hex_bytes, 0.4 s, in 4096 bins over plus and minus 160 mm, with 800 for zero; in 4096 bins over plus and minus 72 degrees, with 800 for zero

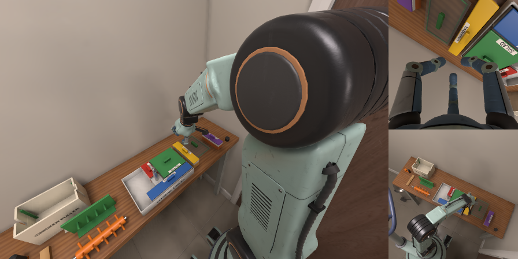R -57 459 494, -18 90 39, -73 14 -67, 35, tips 0 -26 146, 22 13 147, -22 13 146. Base. Head -45 40. Camera 635, 0 65 76, 100 0 0

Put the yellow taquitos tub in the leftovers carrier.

842818899778A157FAC118008008008008008008008008007FE804800800800
